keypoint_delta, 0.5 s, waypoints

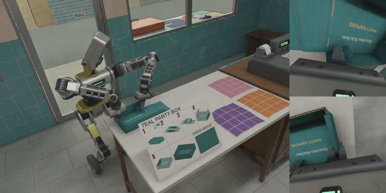R -254 853 1057, 0 100 0, -85 0 -52, 8. L -109 856 1206, -22 97 -13, -83 -26 -49, 0. Base. Camera 1732, -6 54 84, 99 10 0

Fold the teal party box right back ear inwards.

R500506500496500498504500502 L542501507501499501501499501 B500500500
